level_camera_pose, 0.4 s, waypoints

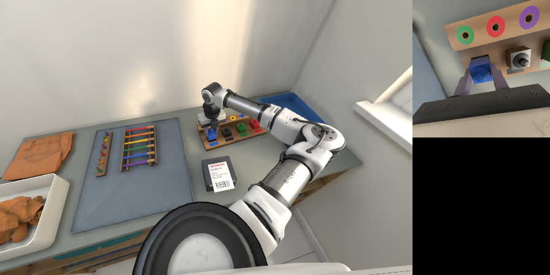R 24 575 494, 0 100 1, 94 0 34, 40. Base. Camera 1462, 0 78 63, 100 0 0
R506644373500600501594500534040 B500500500

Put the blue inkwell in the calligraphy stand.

R506647373500600501594499534030
